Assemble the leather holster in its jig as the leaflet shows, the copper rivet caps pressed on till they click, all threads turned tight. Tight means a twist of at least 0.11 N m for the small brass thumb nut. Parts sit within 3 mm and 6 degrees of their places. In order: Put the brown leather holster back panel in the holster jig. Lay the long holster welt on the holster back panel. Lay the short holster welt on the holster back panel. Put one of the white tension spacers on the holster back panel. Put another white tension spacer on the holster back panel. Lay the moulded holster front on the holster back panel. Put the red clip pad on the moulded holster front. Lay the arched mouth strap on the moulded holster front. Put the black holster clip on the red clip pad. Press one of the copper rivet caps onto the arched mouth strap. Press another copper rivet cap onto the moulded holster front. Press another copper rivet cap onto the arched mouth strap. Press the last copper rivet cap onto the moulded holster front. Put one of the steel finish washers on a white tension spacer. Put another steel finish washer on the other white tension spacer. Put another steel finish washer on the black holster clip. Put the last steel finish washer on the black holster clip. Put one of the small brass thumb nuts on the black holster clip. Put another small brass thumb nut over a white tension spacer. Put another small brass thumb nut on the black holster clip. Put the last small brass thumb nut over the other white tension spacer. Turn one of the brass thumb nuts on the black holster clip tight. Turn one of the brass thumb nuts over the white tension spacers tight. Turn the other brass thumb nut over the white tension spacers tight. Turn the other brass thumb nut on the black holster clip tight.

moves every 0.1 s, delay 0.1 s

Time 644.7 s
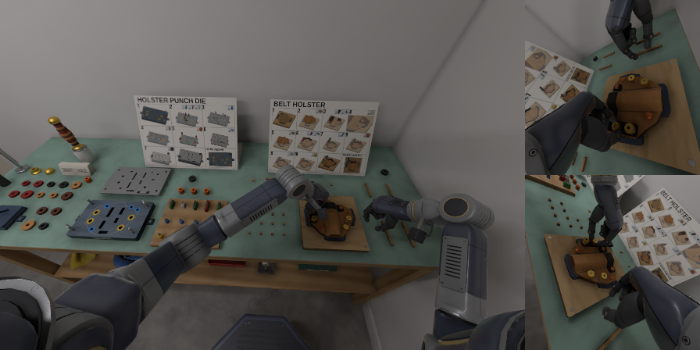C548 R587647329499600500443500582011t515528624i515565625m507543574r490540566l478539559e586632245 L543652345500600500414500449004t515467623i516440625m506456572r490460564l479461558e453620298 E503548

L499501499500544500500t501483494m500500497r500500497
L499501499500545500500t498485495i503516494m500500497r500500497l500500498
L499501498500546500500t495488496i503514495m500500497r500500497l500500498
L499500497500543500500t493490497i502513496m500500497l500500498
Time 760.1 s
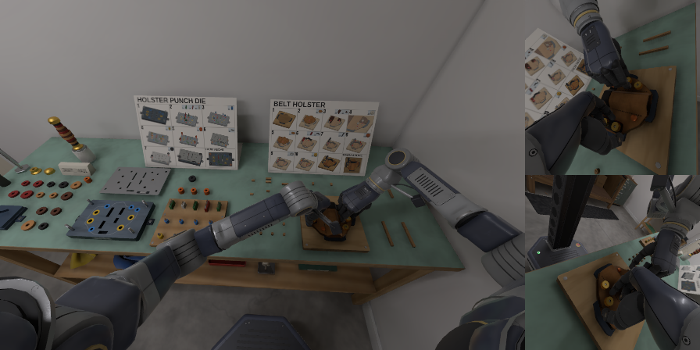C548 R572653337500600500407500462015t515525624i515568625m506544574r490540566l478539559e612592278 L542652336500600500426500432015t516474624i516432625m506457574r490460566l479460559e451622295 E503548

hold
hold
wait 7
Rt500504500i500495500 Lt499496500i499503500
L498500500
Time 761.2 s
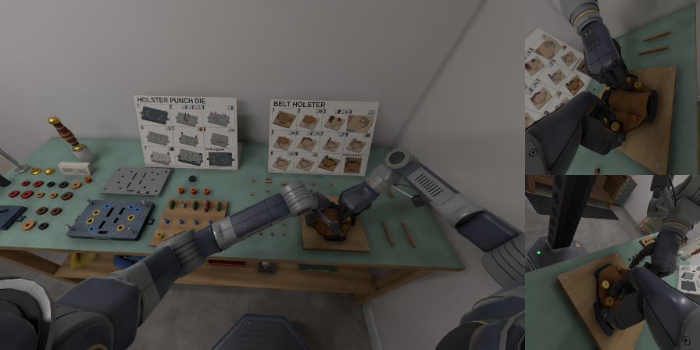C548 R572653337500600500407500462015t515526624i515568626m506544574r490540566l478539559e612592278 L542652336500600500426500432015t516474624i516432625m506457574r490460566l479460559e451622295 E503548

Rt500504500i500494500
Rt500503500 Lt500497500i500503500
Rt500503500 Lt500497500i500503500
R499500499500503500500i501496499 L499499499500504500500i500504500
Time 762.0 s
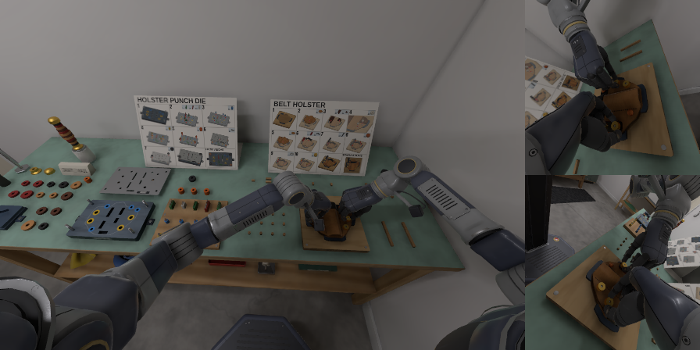C548 R572653337501600499400501500004t513532624i516559625m506544572r490540564l479539558e615594270 L542653336499600500406499466005t515467624i516437625m506457574r490460565l479460559e448620298 E503548

R500499500501548500500t505512497i501489497m500500497r500500497l501500498 L499499500500548499500m500500497r500500497
R500499500501544500500t505511497i502491497m500500497l500500498e505505463 L499499499500544499500t500485495i503518494m500500497r500500497l501499498
R499499500501527501500i502489497m500500497r500500497l500500498 L499498499499528499500t498486495i503518493m500500497r500500497l500500498
R499499500500510500500t506509498i501492497m500500497l500500498 Lt495489496i502516494m500500497r500500497l500500498
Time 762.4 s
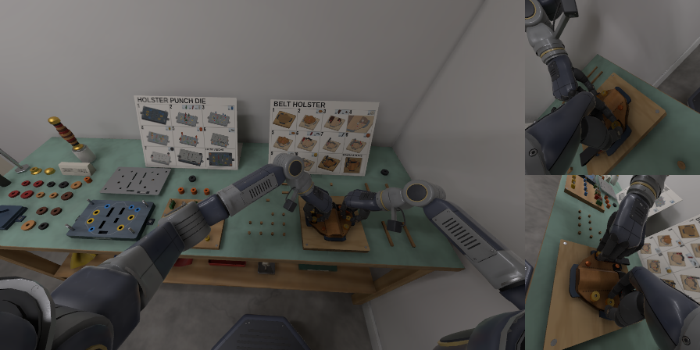C548 R572653337500600500422500562004t512532624i516558625m506544568r491540561l479539555e618598251 L542652336500600500405500531002t520464623i516438625m507457569r490460561l479460556e453610306 E503548

R499499499500502500500t506507498i500494498m500500497r500500497l500501498 Lt495488496m500500497r500500497l500500498
Rt506506499i500496499m500500497r499501498l500501498 Lt497490497i501512496m500500497l500499498
R499499499t505505499i500497499 Lt498488495i502514495m500500497r500499498l500499498
Rm500501500r499502500l500501500 Ll500499498
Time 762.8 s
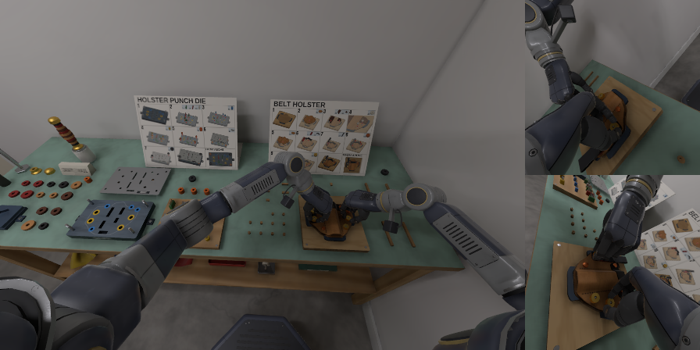C548 R571653337499600500424499565004t517532624i516559625m507544565r490541558l479540552e618599250 L542652336500600499406500535001t517465623i516440625m507457566r491460558l479459553e455609307 E503548

Rt500502499i500498499m500500501r500501500 Lt499490497i502511497
Rt499500500i500499500r501500500 Lt500497499i501504499m500500501l500500501
R500499500500499499500t499499500i500501500m500499500r500499500l500499500 L499499501501499500500t500501500i500499500r500501501
Rt500498500i500502500r500499500 Lt500502500i500498500
R499500499500497500500t500497500i500503500m500500499 L499499500501496500500t499503500i499497499
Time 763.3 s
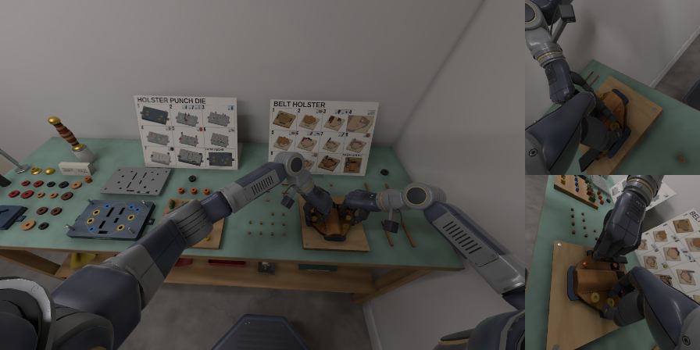C548 R572653338500600500423500564005t518532624i516560625m507544565r490541558l478541553e618599250 L542652336500600500406500535004t517466623i516438625m507457565r491460558l478459553e455609307 E503548

R499500499500480500500t500496500i500504500 L499499500500480500500t499504500i499497500
R499500499500462500500t498495500i499507500m500500504r500500503l501499502 L498500499500462500500i500497500
R499500499500454500500i499507500m500499505r500499504l501498503 L498500499500454500500t500504500m500500501r500500501l500501501
R499499499500452500500i499507500l501499505e492487547 L499499499500453500500t499504500i500499500m500500505r500500502
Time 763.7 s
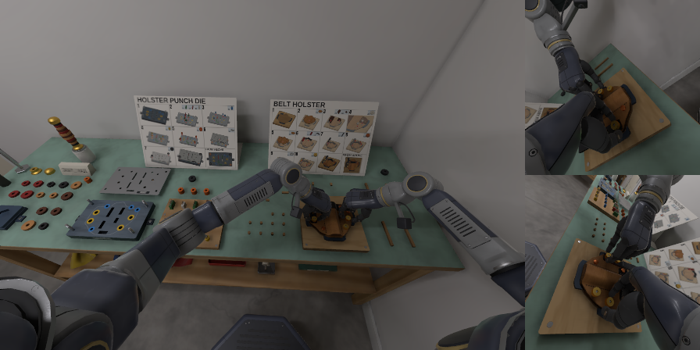C548 R572653337500600500405500531013t517527624i516565625m507544567r490540559l479539554e617598256 L542652336500600500400500496009t516470623i515434625m507457565r491460558l478459553e449614304 E503548

R499499499500452500500i499505500m500500502r500500502 L500499498500453500500t499503501i500499500m500500506r499499505l500500502
R499499499500456500500m500500502r500500502l500501503 L500499498501455500500t499502501m500500505l500500502
R498499499500473500500i500499500m500500502r500500502l500500502e490490528 L500499499501472500500r500500504
Ri500497500m500500502r500500502 Lt500501500i500499500m499500502r500500502l500500502
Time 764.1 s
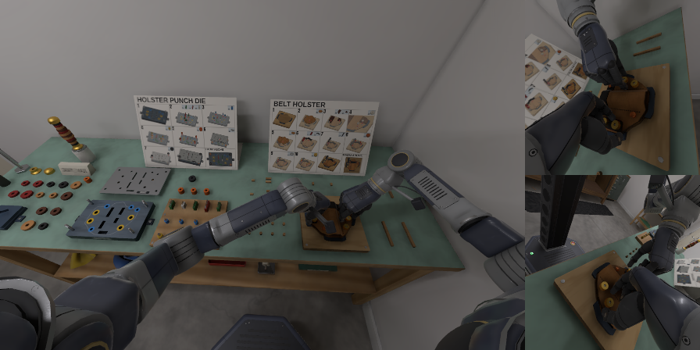C548 R572653337499600500406499465017t516525624i515571625m507543570r490540563l479539558e613593275 L542652336500600500424500435014t515474624i516433625m507457571r490459563l478460555e449621296 E503548

R499499499500499499500m500500502r500500502l500500501 Lm499500502r500500502
Rm499500502 Ll500500502
Rm499500502r500500502 L499499499500500500500r500500501
hold
Rm500501502 Ll501500501
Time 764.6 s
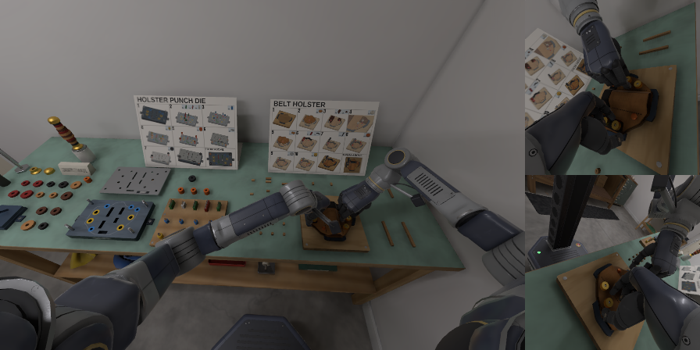C548 R572653337500600500408500462015t516525624i515569625m506543573r490540566l479539560e612591278 L542652336500600500426500432015t515474624i516432625m506457573r490460566l478460558e450621296 E503548

Rm500501501
Rt499502500i500497500 Lt499496500i499502500l501501502
R500500499t499503500i500496500 L500500499i499503500
R501500499i500496500 L501500500t500496500l500501501
R501499499t500503500i500496500 Lt500496500i500504500
Ri501500500 Li500504500
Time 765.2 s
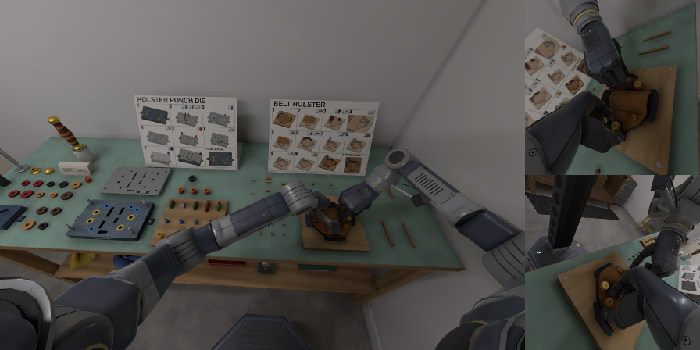C548 R572653337500600500408500462012t515528624i515566625m506543574r490540566l479539560e612591278 L543652336500600500426500432010t515471624i515433625m506457573r490460566l479461560e450621296 E503548

Rt500503501i500501500 Lt500497500i500504500
R499499499500503500500t500503501 L499499499500503500500t501500500i500501500
R499499499500518500500t500501500i499500500 L499499499500518500500t501494498i501505498r500500499l500500499
R499500499500534500500t501505498i501493498m500500499r500501499 L499500499500535500500t501486496i502512496m500500497r500500497l501500497
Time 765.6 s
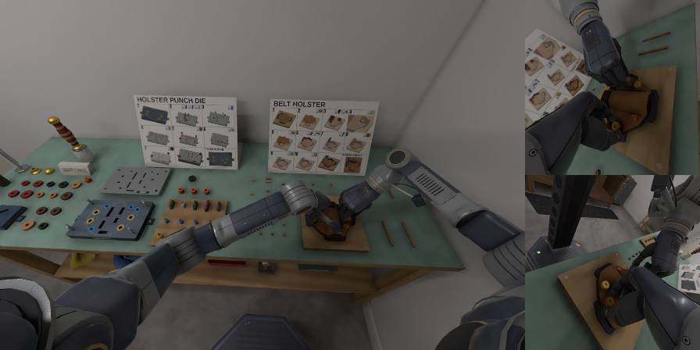C548 R572653337500600500407500464009t515531625i515566625m506544574r490540566l479539560e612591278 L543652336500600500425500434006t515468624i515437625m506457573r490460566l479461560e450621296 E503548

R499500499500542500500t501513496i502484496m500500497r500500497l501500498e512511461 L499499500500542500500t502479492i503519492
R499499499500543500500t502520493i503479493m500500497l501500497 L499499500500543499500m500500497r500500497l501499497
R498499499500543500500t502521492i503480492m500500497r500500497 L499499500500543499500t499480492i503520492m500500497r500500497l501500497
R498499500501540500500t504521492i504480492m500500497r500500497l501500497e505505466 L499498501500540499500i503519493m500500497l500500498
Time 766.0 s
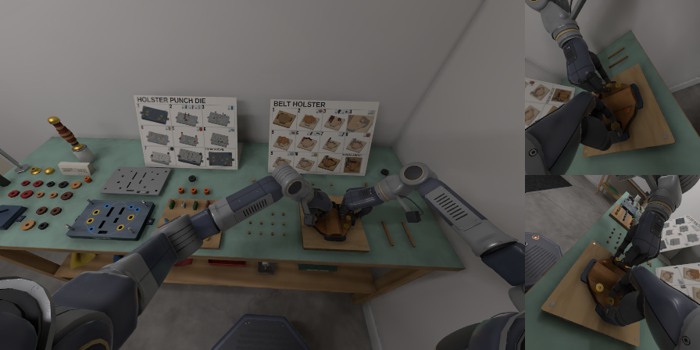C548 R572653338500600499402500521003t514534624i516561625m506544571r490540564l479539558e617596262 L543652336499600500401499486002t519465623i516440624m506457571r490460563l479461557e448615302 E503548

R498498500501525500500m500500497r500500497 L499498500500525499500m500500497r500500497l500500498
Rt506514495i501488496m500500497r500500497l500500498 L499498499500509499500t496481493m500500497l500500498
Rt506508498i498494499m500500497r500500497l500500498 Lm500500497r500499497l500499498
Rt507509498m500500497l500500498
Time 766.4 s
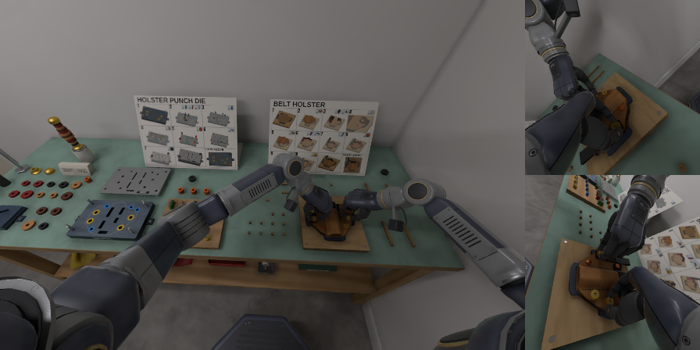C548 R572653338500600500418500557002t512534623i518559624m506544568r491540561l479539555e618597252 L542652337500600500403500525002t519465623i516440624m506457567r490460559l479460554e452610306 E503548

R499499499t505508498i501495498 Lt497486495i503515495m500500498l500500499
Rt501504499i501498499m500500501r500500501l500500501 Lt499495499i501505499m500500501r500501501l500501500
R499499499500499500500t499500499i501501499m500500502 Lt500501500i500499500l500501501
R499499499t499498500i500502500 Lt500502500i500498500
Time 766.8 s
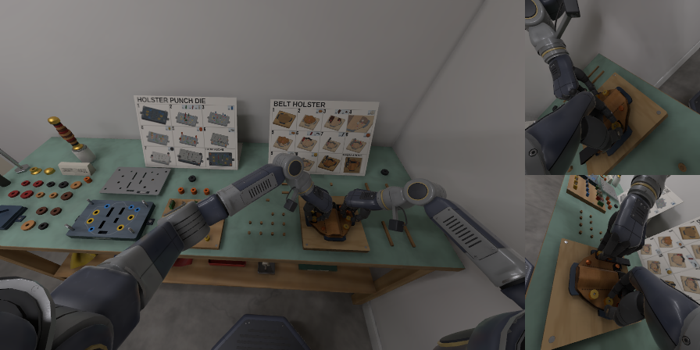C548 R572653338500600500417500556004t513533624i516560625m506544565r491540559l479539553e618598252 L542652336500600500403500525003t519466624i516439625m506457565r490459558l478460552e453610306 E503548

R499499499500497500500t499497500i500503500 L499499499500497500500t500503500i500497500
R500500499500482500500t500497500i500504500 L499500499500482500500t500503500i500496500
R500500499500466500500i500502500 L499501499500466500500i500498500
R499499499500459500500t501497500i499503500m500500502r500500502l500500502e494490539 L499500500500458500500t498504500i499498500m500500502r500500502l501500502e486515488
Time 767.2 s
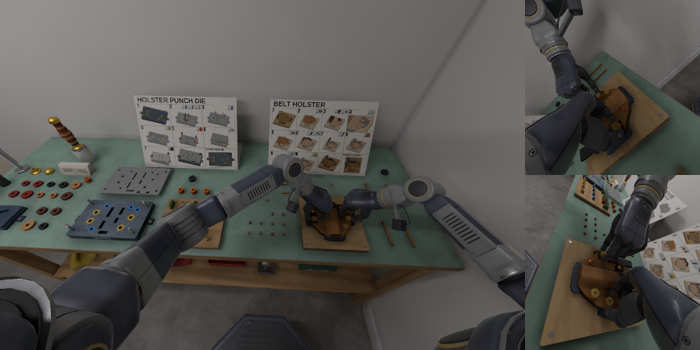C548 R572653338500600500411500545009t512529624i517563624m506544567r491540560l479539554e618598255 L543652337500600500401500513008t519469624i516436625m506457566r490460559l478461553e451612305 E503548

R499499499500458500500t502497501i499503501m500500505r500501504l500500503 L499499499500457500500t497504500i499498500m500501504r500500503l500500503
R500499499500457500500m500500505l500500503 L499499498500457500500t497503500m500502504r500501503l500500503
R499499499500460500500i499502501m500499503r499501503e486487541 L499499499500460500500t498502500m500501504r500500502l500500504
R499499500500476499500m500500502r499500502l500500502 L499499499501475500500i500499500r500500502l501501502
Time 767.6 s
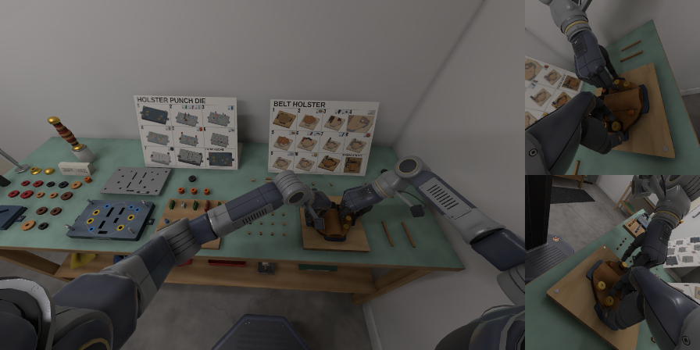C548 R572653337499600500401499483014t514526624i516567625m506544571r491540563l479539557e614594272 L543652336500600500413500450013t517473624i515433625m506458570r490460562l478461556e448619299 E503548

R499499500500492499500t501500500 L499499499t499501500r500500502l501500502
Lm500499502r500500502
R499499498500500500500
Rm500500501 L499500499r500499501
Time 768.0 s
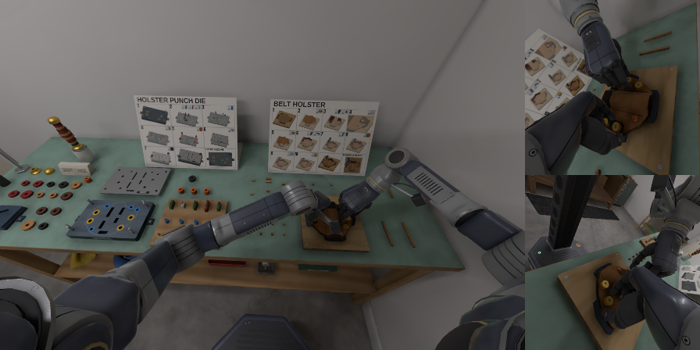C548 R572653338500600500408500462015t515526625i515569626m506543573r490540565l478539559e612591278 L543652337500600500426500433015t516474624i515431625m506458572r491461564l479461559e450620297 E503548

Rr500500501 Lm500499501r500499501
Lm500499501
hold
Rt500505500i500495500 Lt500497500i500503500
Rt500506500i500494500 Lt500496500
R499500499t500506500i500494500 Li500503500
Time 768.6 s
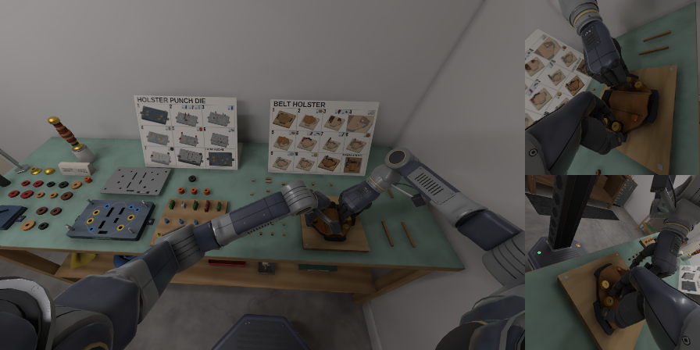C548 R572653337500600500408500462011t515528625i515566626m506543574r490540566l478539559e612591278 L543652337500600500426500433013t516473624i515433625m506457574r491460565l479461559e450620297 E503548

Rt500503499i500495499 Lt499497500i500503500
Rt501510497i502488497m500500498r500500498l501500499 Lt499497500i500503500
Rt501512496i502487496m500500497r500500497l501500497 Li500504500
R499499499500504500500t501515496i502485495m500500497 Lt500499500i500502500
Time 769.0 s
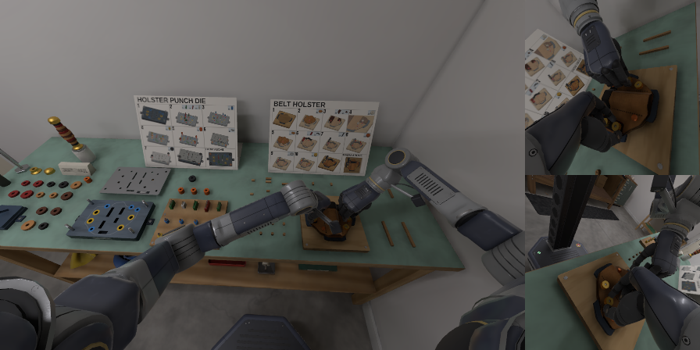C548 R572653337500600500408499462004t515533624i516561625m506543573r490540565l479539558e612591278 L543652337500600500426500433007t515469624i515436625m506457574r491460565l479461559e450620297 E503548

R499499499500523499500m500500497r500500497l501500497 Lt501491498i501509498m500500498r499500499l500500499
R499500499500542499500t501513496i502487495m500500497r500500497e514512460 Lt502483494i503516494m500500497r499500497l500500497
R499500498501551500500t503511497i502490497m500500497l501501498 L499499498t502478492i503520492m500500497
R499499499501552500500t505506499i500496499m500500497r500500497l500500498e510511451 Lt502481493i503517493m500500497r500500497l501500497
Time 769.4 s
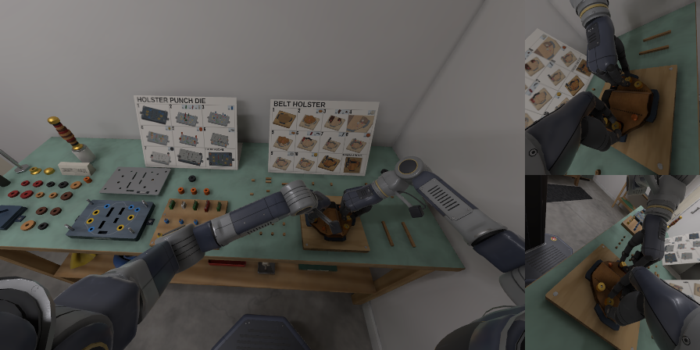C548 R572653337500600499400500505003t511533624i516559625m507544569r490540561l479539555e615594269 L543652337500600500426500433003t515466623i516440624m507457572r490460563l479461557e450620297 E503548

R499499500500550500500t507502500i499499500m500500497l500501498 Li503518493m500500497r500500497
R499500499500547500500t506502500i499499500m500501499r500501499l500501500 Lt502483494i503516494m500500497l501499498
R497500498500532501500t501501500i501499500m500500501r500501501 Lt502484495i502514495m500500497r500499497l500500498
R498499499501513501500t497501500i501500500r500500501l500499501 Lt502486496i502512496r500500498l500500498
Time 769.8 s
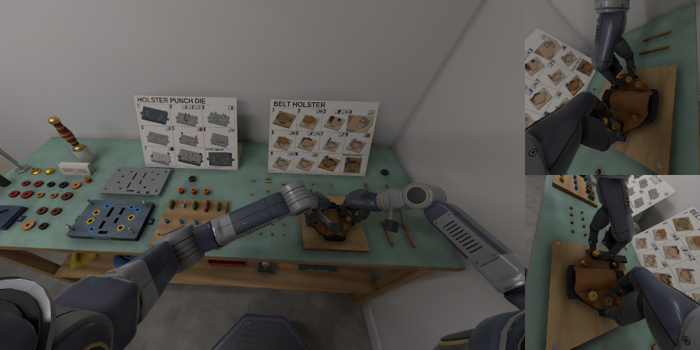C548 R572653337500600500428500569005t513532624i516560625m507544566r490540559l479540553e619598250 L542652337500600500426500433003t515466624i516440624m507456568r490460560l479460555e449620297 E503548

Rt497499499i501501499 Lt501494498i501506498m500500499r500500499l501500500
Rt498498499i500503499 Lt500501500i500500499m500500502r500500502l500500501
R499500499500499499500t499497499i499504500 Lt500502500i500499500r500500502
Rt501495500i499506501m500500502r500500502l501500502 Lt500502500i500497500l500500501
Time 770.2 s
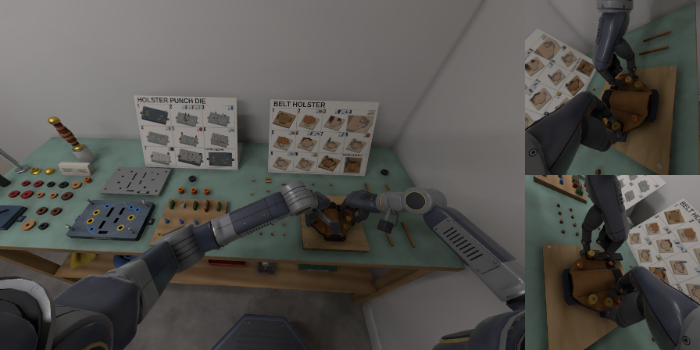C548 R572653338499600500432499573008t509530624i517562625m507544567r490540560l478539554e618599248 L542652337500600500426500433005t515468624i516439624m507456568r490460560l479460554e449620297 E503548

Rt503496501i499505501m500499503r500500503l501499502 Lt500503500i500496500
Rt504497500i499505500m500499504r500501503l501499502 Lt500503500
Rt504499500i499504500r500500503l500500502 Lt500504500m500500502r500500502l500500502
Rm500500502l500500502 Li499498501l501501502
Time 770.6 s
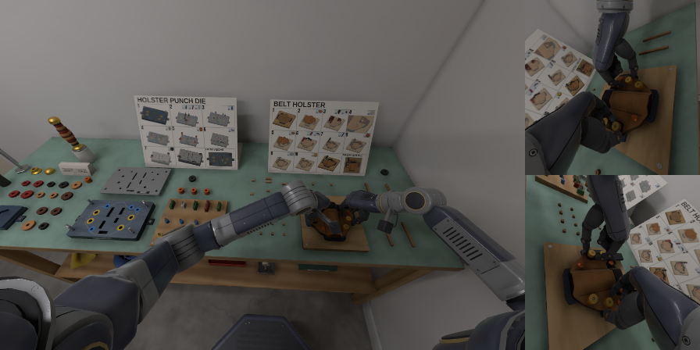C548 R572653338500600500432500573014t513525624i515568625m507543571r490540563l479538556e618598248 L542652337500600500426500433010t514471624i516435624m507456569r490460561l479460555e449620297 E503548

Rm499500502r500500502 Lt500503500i499498501m500501503r500499503l501501503
Rl500500502 Li500498501m499500502r500500502l500500502
Rm500501502 Li500499500m499500502r500500502l500500502
Rm500501501 Lm500500502r500500502
Lm500500502
Ll500500501
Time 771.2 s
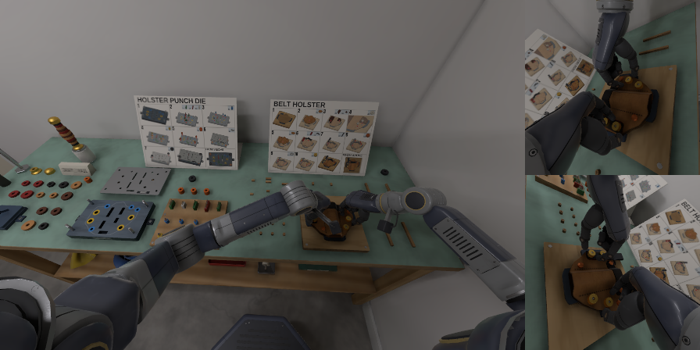C548 R572653338500600500432500573016t514525624i515569625m506543574r490540566l479539559e618598248 L542652337500600500426500433015t514475624i515432625m506457574r490460566l478461560e449620297 E503548

Ri500500501 Lm500499501
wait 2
R499500498500487500500 Lt501500500
R500500497499470500500i500500499
R500500498499461500500
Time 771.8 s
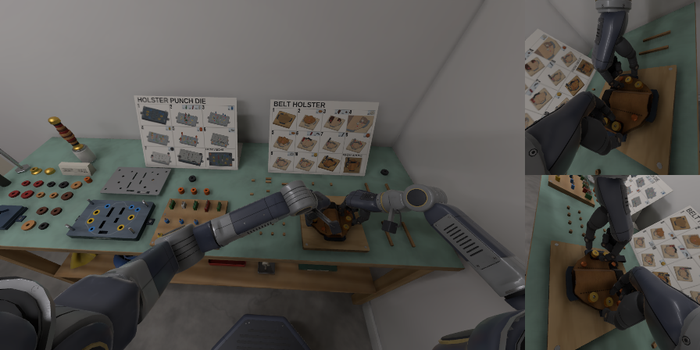C548 R572653337500600500422500563016t514525624i515569626m506543574r490540566l479539559e618598249 L542652337500600500426500433015t515475624i515432625m506456574r490460566l478461560e450620298 E503548

R499500499500459500500
R499499499500459500500i499500500
R499499499500459500500e491490541 Li500501500
R498499500501471500500t501504500i500496500 Lt500496500i500505500
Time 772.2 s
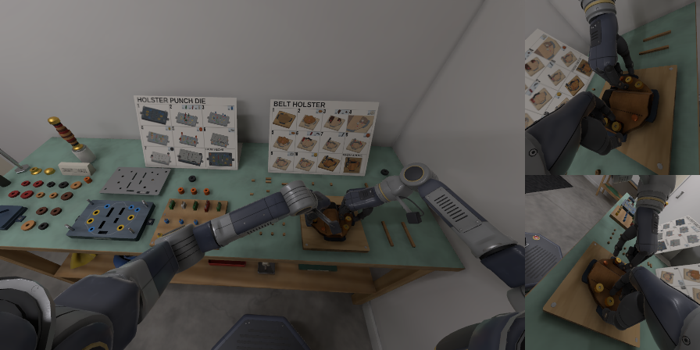C548 R572653337500600500400500505016t514525624i515568625m506543574r490540566l479539559e616596263 L542652337500600500426500433015t515475624i515432625m506456574r490460566l478461560e449620297 E503548

hold
Ri500495500 Li500505500
R500499498t500503500i500496500 Lt500497500i500504500
Rt500503500i500496500 Lt500497500
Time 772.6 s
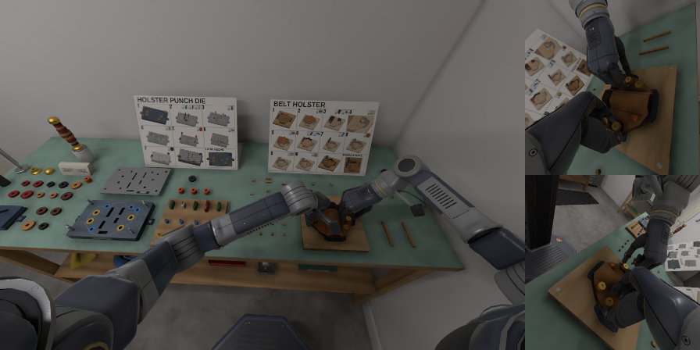C548 R572653337500600500401500487009t515529624i515564625m506543574r490540566l479539559e615594270 L542652336500600500426500433009t515471624i515437625m506456574r490460566l478461560e450620297 E503548

hold
Rt500502500i501496499 Li501504499
Rt501509498i502489497m500500498r500500498l500501498 Lt501492498i502511497m500500498r500500498l501499498
Rt501516495i503483494m500500497r500500497l501500497 Lt501486495i503517494m500500497r500500497
Rt502517494i503482493m500500497l501500497 Lt501486495m500500497l501500497
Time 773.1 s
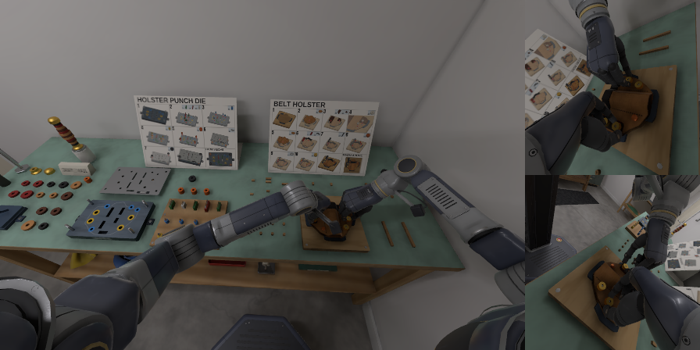C548 R572653337500600500401500487005t515532624i516560625m506543574r490540565l479539559e615594270 L542652336500600500426500433005t515468624i516440625m506456574r490460565l479461559e450620297 E503548

Rt501516495i502483494m500500497r500500497l501501497 Lm500500497r500500497l500500497
Rt501513496i502485495m500500497r500500497l501500498 Lt501487496m500500497r500500497
Rt501512497i502487496m500500497l500500498 Lt501488497i502514495m500500497r500500497l500500498
Rt502510497i502489496m500500497r499500497l500500498 Lt501489497m500500497r500500497l501499498
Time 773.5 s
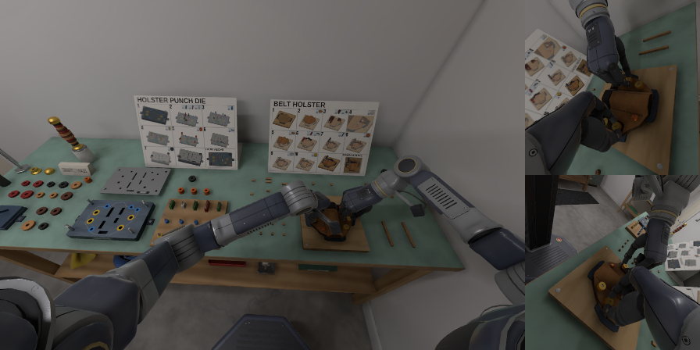C548 R572653337500600500401500487003t515533624i516559625m506544570r491540561l479540555e615594270 L542652336500600500426500433003t515467623i516441625m506456570r490460561l479460556e449620297 E503548

R499499499500512500500t501507498i501492498m500500497l500500498 L499499499499512500500t501490497i502512496m500500497l501499498
R499500499500530500500t501504499i501495499m500500497r500501497l500501498e507506474 L499500499499530500500t500492498i501510497m500500497r500499497l500499498
R499500499500539500500t501503499i500497499m500501498r500501499l500501499 L499499499500539500500t500493498i501509497m500500497l500500498
R500500499500541500500t503502499i500498499m500501500r500502500l500501501 L499499499500541500500t498494498i501508497m500500497l500499498
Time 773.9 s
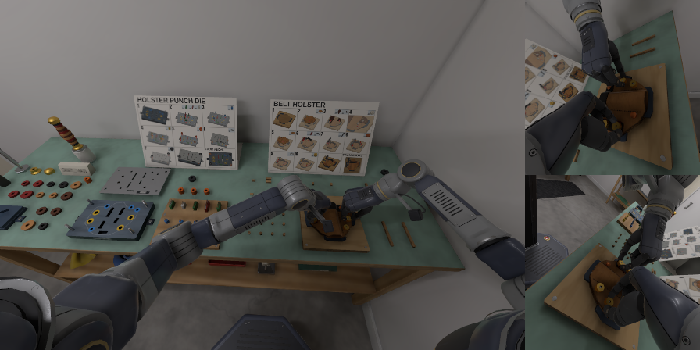C548 R572653337500600500400500509005t514532624i516560625m506544566r490540558l479540553e616596264 L543652336500600499413499450004t517467624i516441625m507456566r491459558l479459553e448619299 E503548

R500500500500542500500i500499499m500500502r500501502l500500502e505505466 L499500499500542499500t496495499i501508498m500499498r499499499l500499499
R500499500500541499500i500498500m500499503r500500503l500500503 L499500498500542499500
R500499500501529500500t501506499i500493498 L499499497500530499500t500496499i502510497r499498499
R500499499501512500500t500509498i501489497m500500501r499500500l501500500 L499499496499513500500t501498499i502509497
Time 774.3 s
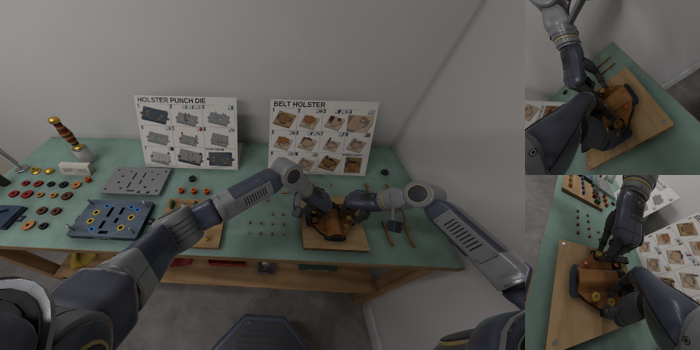C548 R572653337500600499425500566005t516532623i516561625m506544567r490542560l478540554e619598249 L543652337500600501401500510002t515465623i515439626m507455563r490458556l478458551e450611306 E503548

Rt500504499i501496498m500500499r500500499l500500499 Lt501500500i501504499r500499500
Rt500499500i501501500 L497500496t500501500i500499500r500501500
R500499499500499500500t500497500i500503500m500500499 L497500496500499500500t500502500i499498500
Rt500496500i500504500 Lt500503500i499497500r500501500
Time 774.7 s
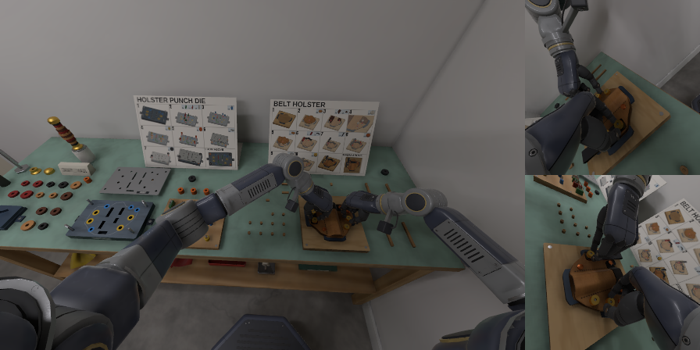C548 R572653337500600500433500574004t516533624i516561625m506544567r490541560l478540554e618598247 L543652337500600500402500521003t514465623i515438626m507455563r490457556l478458551e451609307 E503548

Rt500495500i500504500 L499500498500488500500t501504500i500497499
R499500499t500497500i500503500 L499500499500471500500t501506501i500494500m500500502r500501502l500501501
Rt499498500i499503500m500500502r500500502l500500502 L499500499500461500500i500496500m500501506r500501506l500500503
Rt499498500i499503500m500501503l501499503 L499499499500459500500t500504501m500501504l500501503
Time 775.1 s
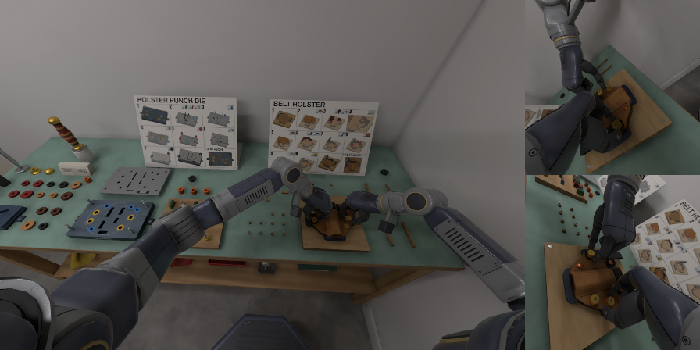C548 R572653337499600500432499573011t516528624i516565625m507544567r490541560l478540554e618599247 L542652336500600500400500500010t515470623i515434625m507455563r490459557l478459552e448613304 E503548

Rm500500502 L499499499500458500500m500501507l501503504
Rt500498501m500500502r500500502l501499502 L500499499500459500500t500502500r500500502l501502504e507509490
Rm500500502l500500502 L500499499500471500500m499500505r500500502l501501503
Rm500500502r500500502l500500502 Lr500500502
